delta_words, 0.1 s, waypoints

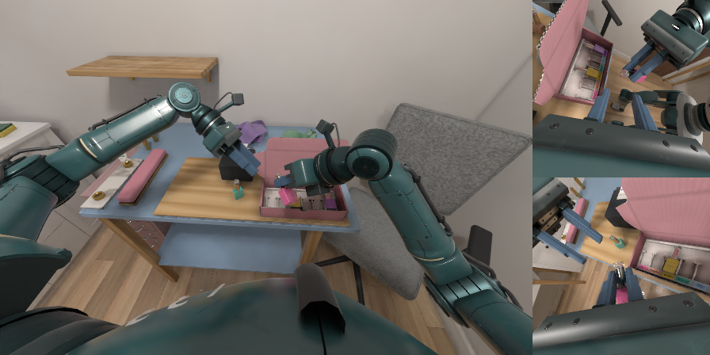R 41 320 309, -57 72 41, 80 36 48, 17. L -31 298 342, 70 65 -31, -9 -34 -93, 40. Base. Camera 511, 0 70 71, 100 0 0

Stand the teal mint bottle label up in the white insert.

R left 4 down 19 away 21 tipnear 3 cw 7 tipright 5 close 8 L left 15 down 16 away 17 tipaway 4 ccw 5 tipleft 6 B500500500
